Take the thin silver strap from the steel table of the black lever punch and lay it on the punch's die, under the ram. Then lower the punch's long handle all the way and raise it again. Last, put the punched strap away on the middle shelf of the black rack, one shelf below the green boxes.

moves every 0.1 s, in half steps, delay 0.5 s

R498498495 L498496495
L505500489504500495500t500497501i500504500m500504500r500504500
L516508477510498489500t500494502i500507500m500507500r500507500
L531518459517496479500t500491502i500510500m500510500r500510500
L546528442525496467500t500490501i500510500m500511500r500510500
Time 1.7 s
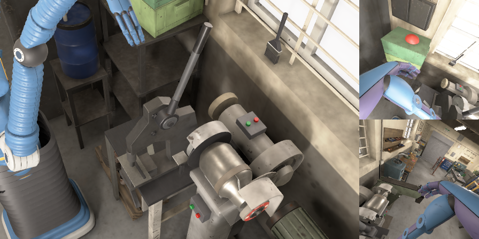C553 R482714503527596509533500406116t515473639i523611642m506611642r489611637e389764522 L415730634564559451469461413116t515527639i523389642m506389642r489388637e306785676

L558538426531500459500t500491503i500511500m500511500r500511500e490514517
L561546414534504452500t500491501i500511500m500511500r500511500e491516518
L557546410533512449500t500489500i500511500m500510500r500511500e498520523
L551546409533518449500t500488500i500510500m500511500r500511500e508524526
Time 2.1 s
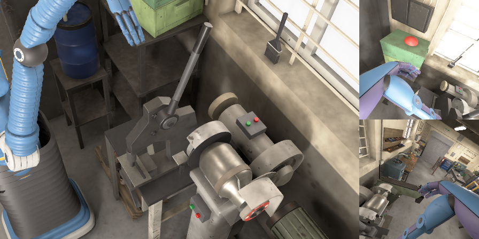C553 R482714504527596509533500406116t515473639i523611642m506611642r489611637e389764522 L419732630569557455467470411110t515521641i523396642m506396642r489396637e305785677

L546540409532524451500t500496499i500505500m500505500r500505500e518524527
R499498497 L543536407531530450500t500496500i500505500m500505500r500505500e531528528
L540530408530534452500t500496498i500504500m500504500r500504500e543532530
L537528409529536454500t500493499e557538530
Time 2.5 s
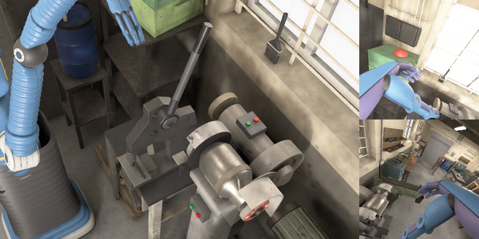C553 R482714503527596509533500406116t515473639i523611642m506611642r489611637e389764522 L433740615584542465460503408082t515508643i523411642m506410642r489410637e304788680

L540526413528538456500t499500500m500501500e576546530
L544528413525540457500t500493502i500506500m500503500e598560532
L550532420523540458500t500498500i500501500m500501500e618576532
L552538430521538461500t500495501i500502500m500502500e627586528
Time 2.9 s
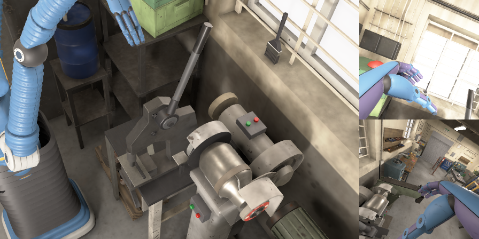C553 R482714503527596509533500406116t515473639i523611642m506611642r489611637e389764522 L442748596587521455451539422069t515502643i523418642m506418642r489418637e309793685

L552542438517536464500t500501499i500497500m500499500e633598524
L550548447513532469500e640616519
L548554452508528470500e647638513
L547558458504526473500
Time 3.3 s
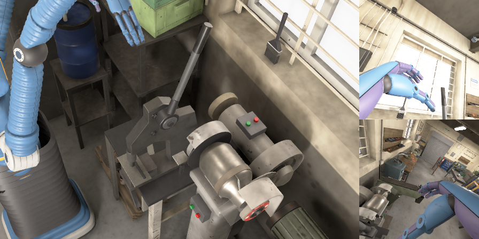C553 R482714503527596509533500406116t515473639i523611642m506611642r489611637e389764522 L451753578576507436449568447059t515496644i523423642m506421642r489419637e327803690

L542560467502524477500
L539562474499522479500
L533564478496520480500e620690471
L529564485493520483500e609698459
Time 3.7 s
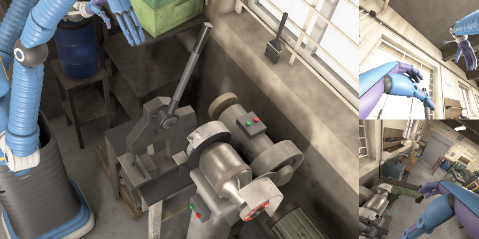C553 R483714503527596509533500406116t515473639i523611642m506611642r489611637e388764522 L460764565561500421456584467061t515497643i523420642m506420642r489419637e353823694

L523564498492518485500e591702450
L518566504489516486500e579712438
L516566508489514486500e566716423
L513568515491514487500
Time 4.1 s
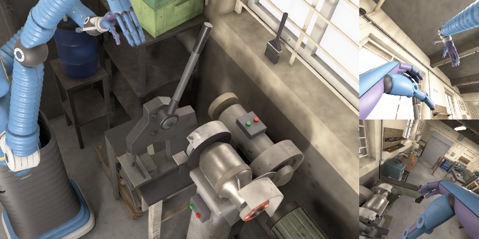C553 R483714503527596509533500406116t515473639i523611642m506611642r489611637e388764522 L467777558547493412465590474061t515497643i523420642m506420642r489419637e378856691

L508572526491514487500
L504578533491512487500
L503588539494512484500e503690384
L498604546497512479500e484674390
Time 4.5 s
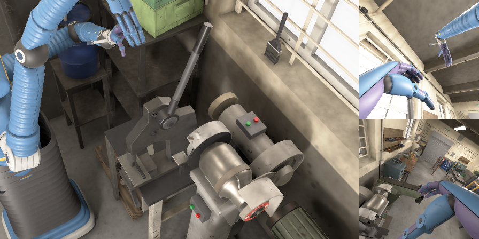C553 R483714503527596509533500406116t515473639i523611642m506611642r489611637e389764521 L471791558536484408471592473061t515497643i523420642m506420642r489419637e394894681

L494618550501512474500e473658396
L491624547507512472500
L491626538512512470500e462590450
L491626531516512468500e463562480
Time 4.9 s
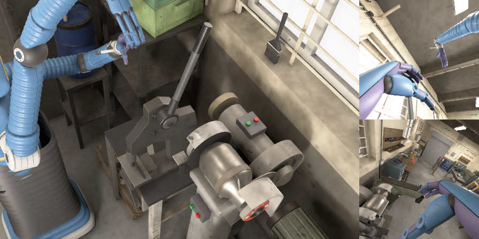C553 R483714503527596509533500406116t515473639i523611642m506611642r489611637e388764522 L471807563526478406478594472061t515497643i523420642m506420642r489419637e398933661

L492626525519512465500e465534512
L496628518521512466500e468510544
L498626513525510467500e470486568
L501626512526510468500e478480565
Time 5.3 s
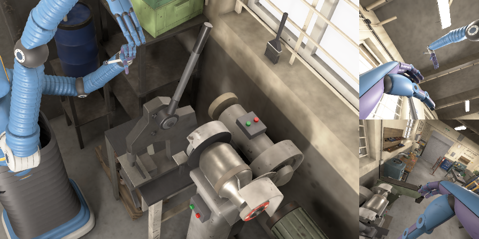C553 R483714502527596509533500406116t515473639i523611642m506611642r489611637e388764522 L469833571514479403495597478061t515497643i523420642m506420642r489419637e391960645

L503626508528510469500
L507626503532510471500
L511624501535510474500
L512622499537510478500
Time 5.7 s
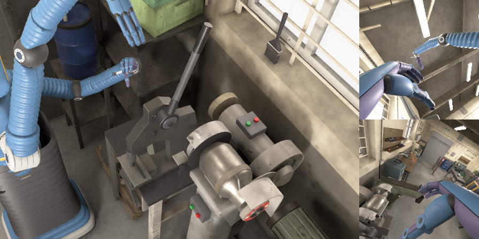C553 R483714503527596509533500406116t515473639i523611642m506611642r489611637e388764522 L468860575503491400518598492061t515497643i523420642m506420642r489419637e384964652

L512622499539510479500e505476518
L513620500542508482500e509472518
L514620498545506484500e509466522
L516620499549504486500e510462525
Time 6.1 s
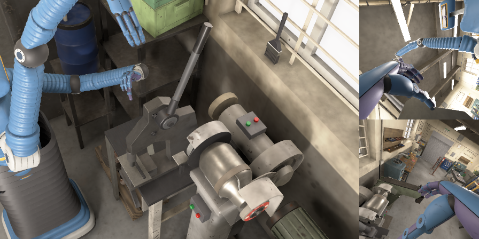C553 R483714503527596509533500406116t515473639i523611642m506611642r489611637e388764521 L469888575497513401538592511061t515497643i523420642m506420642r489419637e381961659

L516618499553502488500e514460522
L517616502556500489500e514460522
L520616505559498488500
L522616510561496485500
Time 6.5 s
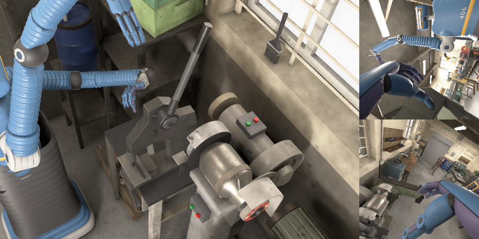C553 R483714503527596509533500406116t515473639i523611642m506611642r489611637e388764522 L472917575495541409551580533061t515497643i523420642m506420642r489419637e382956663

L522606515559496484500
L518592518553496486500
L514574518545496489500
L510550516534496490500
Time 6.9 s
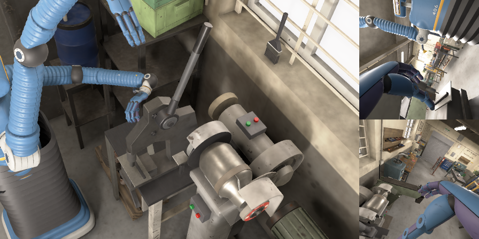C553 R483714503527596509533500406116t515473639i523611642m506611642r489611637e388764522 L476944577499573431557557559061t515496643i523420642m506420642r489419637e384948668

L506528510520498492500
hold
L497500501
L497496501500500500500
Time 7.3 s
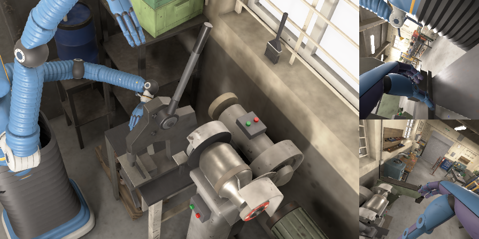C553 R483714503527596509533500406116t515473639i523611642m506611642r489611637e388764522 L481966582508593463559525577061t515496643i523420642m506420642r489419637e387940671

hold
L496496498
hold
L496494498
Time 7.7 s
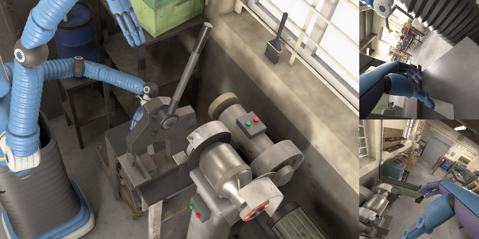C553 R483714503527596509533500406116t515473639i523611642m506611642r489611637e388764522 L482970584512595472559516579061t515496643i523420642m506420642r489419637e387939672

L495492497
hold
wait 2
L501508494
L504520487
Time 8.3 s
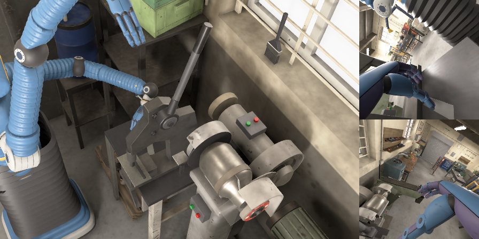C553 R483714503527596509533500406116t515473639i523611642m506611642r489611637e388764521 L482970584512595472559517579061t515496643i523420642m506420642r489419637e387938672

L510532480
L512538475
L514544471
L514542471
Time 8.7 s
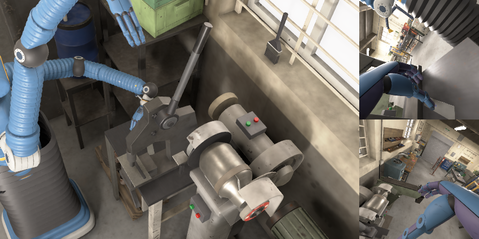C553 R483714503527596509533500406116t515473639i523611642m506611642r489611637e388764521 L482970583512595472559517579061t515496643i523420642m506420642r489419637e388939672

L510534478
L506522483
L503510493
hold
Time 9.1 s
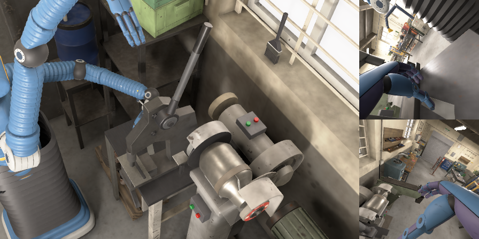C553 R483714503527596509533500406116t515473639i523611642m506611642r489611637e388764522 L485979578511595471559517579061t515496643i523420642m506420642r489419637e390942667

hold
hold
hold
hold
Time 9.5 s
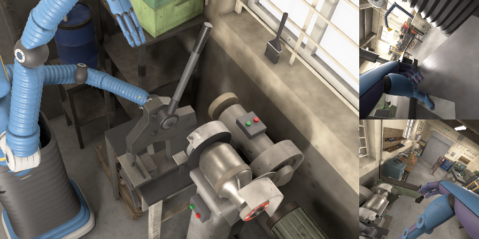C553 R483714503527596509533500406116t515473639i523611642m506611642r489611637e388764522 L487985574511595472559517579061t515496643i523420642m506420642r489419637e391944663

hold
L498498504
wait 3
L496498498
L496502498
L496506498
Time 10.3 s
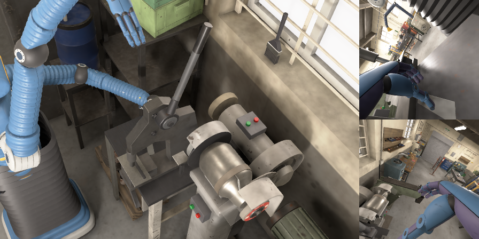C553 R483714503527596509533500406116t515473639i523611642m506611642r489611637e388764521 L487985575512595472559517579061t515496643i523420642m506420642r489419637e391944663

L496508498
L496510498
L497508501e499512488
L497508501
L497508501
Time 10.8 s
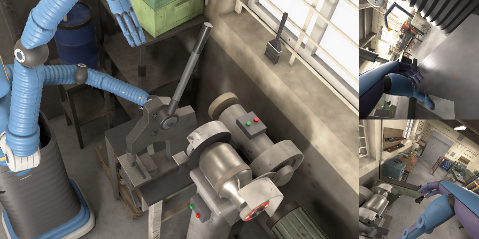C553 R483714503527596509533500406116t515473639i523611642m506611642r489611637e388764521 L487986574511595472559517579061t515496643i523420642m506420642r489419637e391944662

L497510501
L497496501
Lt501502500
hold
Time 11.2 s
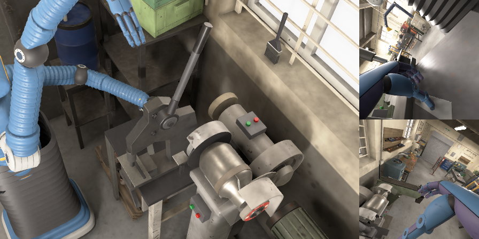C553 R483714503527596509533500406116t515473639i523611642m506611642r489611637e388764522 L487988574511595472559517579061t515496643i523420642m506420642r489419637e391946661

R496496500 Lt501502500
hold
hold
L497502501t501501500
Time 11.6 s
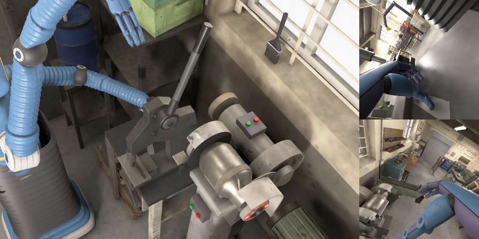C553 R483714503527596509533500406116t515473639i523611642m506611642r489611637e388764522 L487988574512595472559516579061t514496643i523420642m506420642r489419637e391946661

L496506503
L483506512
L468506525
L449504542t504501500
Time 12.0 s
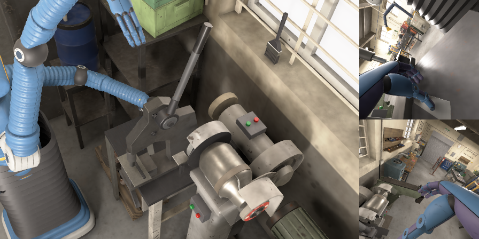C553 R483714503527596509533500406116t515473639i523611642m506611642r489611637e388764522 L487989574512595472559516579062t515497643i523420642m506420642r489419637e391946661

L433504552
L426504557t506500500
L426504557t507499500
L426504557
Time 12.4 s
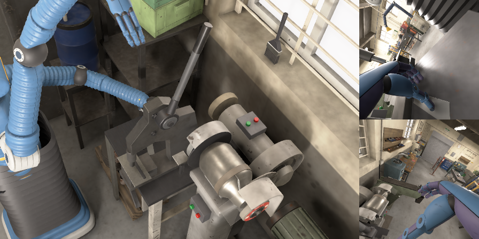C553 R483714502527596509533500406116t515473639i523611642m506611642r489611637e388764522 L485989575512595472559516579063t512498643i523420642m506420642r489419637e388947664

L426504557t507500500
L426504557
L429504555t507502500
L442504543
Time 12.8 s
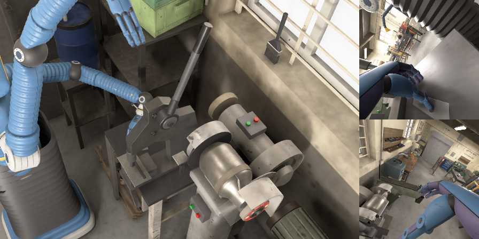C553 R483714503527596509533500406116t515473639i523611642m506611642r489611637e388764522 L473989586513595472559515579063t512498643i523420642m506420642r489419637e376949677

L457504530
L474506516
hold
hold
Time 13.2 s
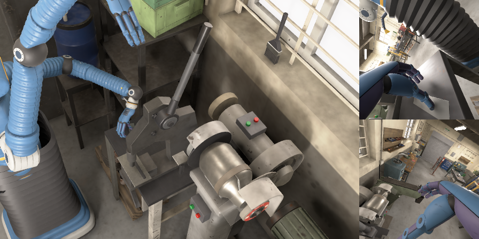C553 R483714503527596509533500406116t515473639i523611642m506611642r489611637e388764522 L458989597513595472559515579061t514496643i523420642m506420642r489419637e362949688

hold
L496494500498500504500
L496484500
L498474499494502499500
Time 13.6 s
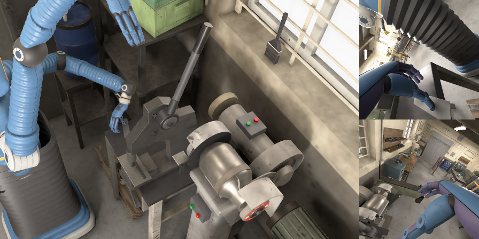C553 R482714503527596509533500406116t515473639i523611642m506611642r489611637e388764522 L451989603513595472559515579062t515498643i523420642m506420642r489419637e356949692

L497470496487506494500t499500500
L495478496477514484500t496500500
L495490496467520475500t495499500
L495498497464522469500e462550486
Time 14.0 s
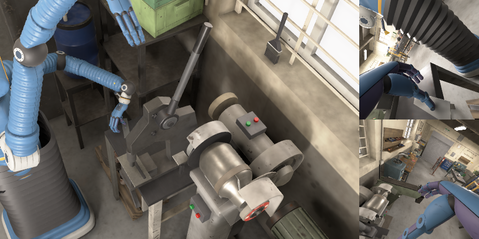C553 R483714503527596509533500406116t515473639i523611642m506611642r489611637e388764522 L451988603512595472559516579063t518498643i523420642m506420642r489419637e356949692

R498498499 L494500499464522465500
L492502503467524462500
L493504505471524459500
L491504509477524456500
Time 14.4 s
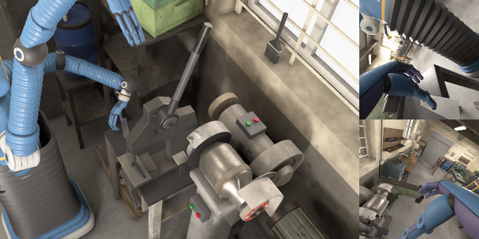C553 R482714503527596509533500406116t515473639i523611642m506611642r489611637e388764522 L451984602517590460566520572063t517498643i523420642m506420642r489419637e353952692

R498498495 L489504513481526453500
L489502519488528452500
L489502523494528453500
L489502528499528451500
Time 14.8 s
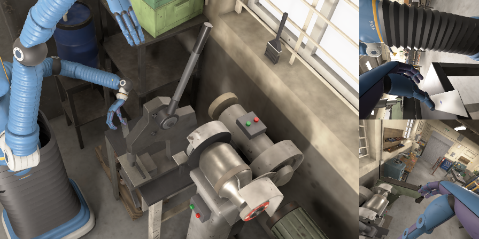C553 R482714503527596509533500406116t515473639i523611642m506611642r489611637e388763522 L450983601529571435582517555062t515497643i523420642m506420642r489419637e345961690

L491502529504528451500
L494502530509528453500
L496502531514528453500
L496502531517530455500
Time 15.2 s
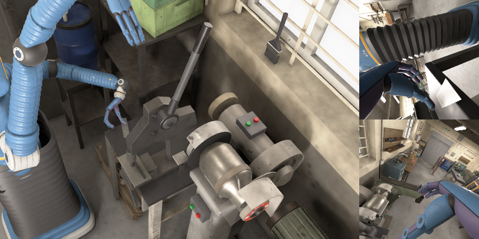C553 R482714503527596509533500406116t515473639i523611642m506611642r489611637e388763522 L449983604535550421593493537062t515497643i523420642m506420642r489419637e339964690

L500504529519530456500
L504504524521530457500
L507506521524528459500
L510506516527528458500
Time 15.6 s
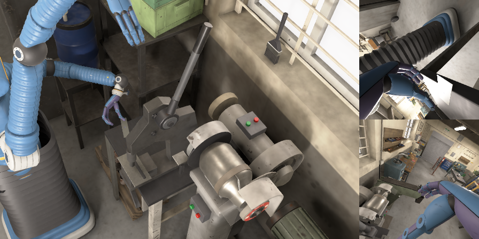C553 R482714504527596509533500406116t515473639i523611642m506611642r489611637e388763522 L447984610534541415590459517062t515497643i523420642m506420642r489419637e335963693

L511508510529528458500
L516512503532528462500
L520514496533526465500
L520516490534524467500
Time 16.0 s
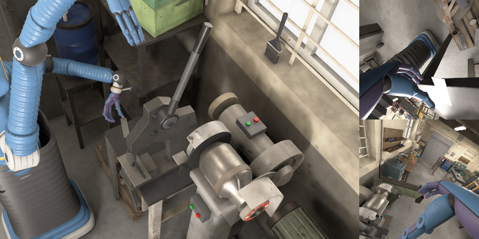C553 R482714504527596509533500406116t515473639i523611642m506611642r489611637e388763522 L447986616529542414573432491062t515497643i523420642m506420642r489419637e334958697

L520514485534524470500
L516512485527518477500
L511506487518512486500
L505502494510506494500
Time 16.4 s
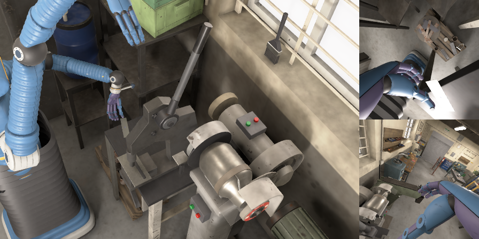C553 R482714504527596509533500406116t515473639i523611642m506611642r489611637e388763522 L450989619525552418546420462062t515497643i523420642m506420642r489419637e336955699

hold
hold
hold
hold
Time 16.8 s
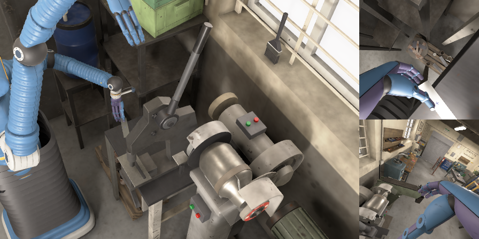C553 R483714503527596509533500406116t515473639i523611642m506611642r489611637e388763522 L454993617524564427523423441062t515497643i523420642m506420642r489419637e339953699

hold
L500498496
hold
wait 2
L500496500496500498500t500497500i500504500m500504500r500503500
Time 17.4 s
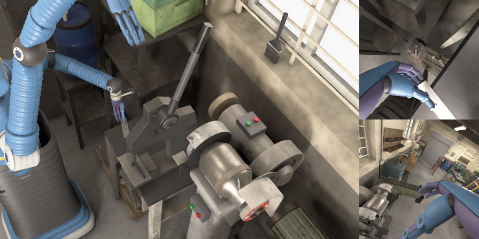C553 R482714503527596509533500406116t515473639i523611642m506611642r489611637e388763522 L454994617523565428521424438062t515497643i523420642m506420642r489419637e340952699

L499496502491500496500t500495501i500505500m500505500r500505500
L499498502489500495500t500495501i500505500m500505500r500505500
L499498502489500495500t500495501i500505500m500505500r500505500
L498498504488498497500t500496500i500505500m500505500r500505500
L496498503487498496500t500496500i500505500m500505500r500505500
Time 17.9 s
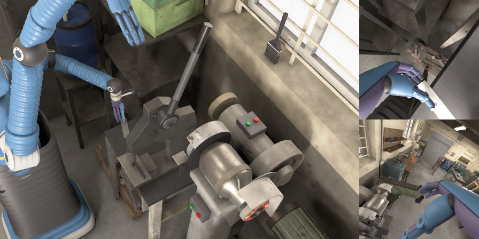C553 R482714503527596509533500406116t515473639i523611642m506611642r489611637e388763522 L454994616523565428521424438062t515497643i523420642m506420642r489420637e340953698

L497498501487500496500t500496500i500505500m500505500r500505500
L499496502489500495500t500495500i500505500m500505500r500505500
L499498502489500495500t500495500i500505500m500505500r500505500
L499498502487500496500t500495500i500505500m500505500r500505500
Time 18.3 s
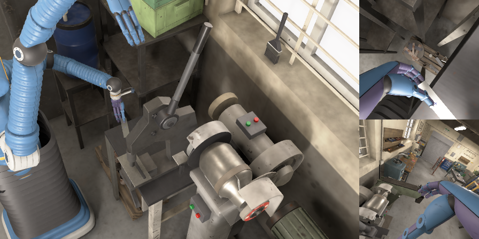C553 R482714503527596509533500406116t515473639i523611642m506611642r489611637e388763522 L455993617526559423519419444049t515491644i523427642m506427642r490426637e335955699

L499498502487500496500t500495500i500505500m500505500r500505500
L499498502489500495500t500495500i500505500m500505500r500505500
L498500504489500495500t500495500i500505500m500505500r500505500
L499498502487500496500t499495500i500505500m500505500r500505500
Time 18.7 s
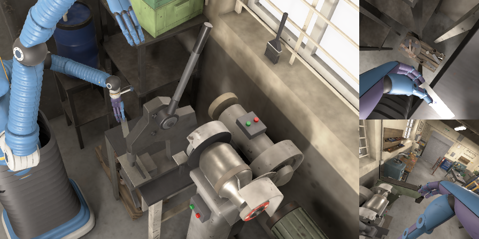C553 R482714504527596509533500406116t515473639i523611642m506611642r489611637e388763522 L454993618528551418516414452037t515485644i523433642m506434642r490433637e331957699

L499496502488498497500t499495500i500505500m500505500r500505500
L498498499491498496500t500495500i500505500m500505500r500505500
L498498499495500497500t500496500i500505500m500505500r500505500
Lt500496500i500505500m500505500r500505500
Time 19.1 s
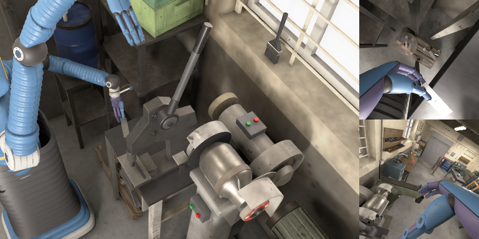C553 R482714504527596509533500406116t515473639i523611642m506611642r489611637e388763522 L454993618529542414513409460024t515479644i523440642m506440642r490439637e327959699

Lt500496500i500505500m500505500r500505500
Li500506500m500505500r500505500
Lt500497500i500505500m500505500r500505500
Lt500497499
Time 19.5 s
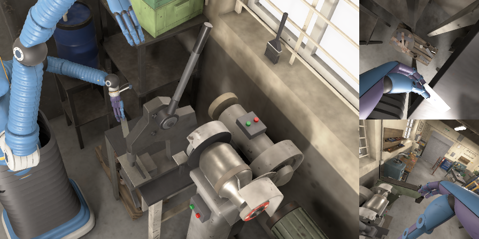C553 R482714504527596509533500406116t515473639i523611642m506611642r489611637e388763522 L454993619531535411511406467012t515473644i523446642m506447642r490445638e325960699

Lt500498500i499502499m500501499r500504500
Lt501492499i499504497m500501498r500505500
Lt501487499i498506496m500503497
Lt501487499
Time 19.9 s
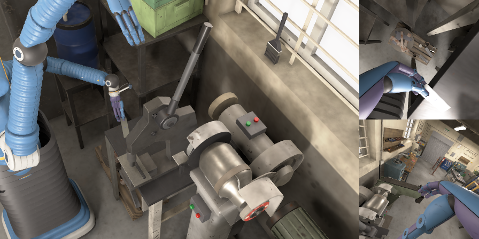C553 R482714503527596509533500406116t515473639i523611642m506611642r489611637e388763522 L454993619531534411511406468002t515469644i523453643m506452643r490452638e325960699

Lt501487499i498508497m500506498
L499488497i498509497
L499472497500498500500
L497456492500496500500m499506497
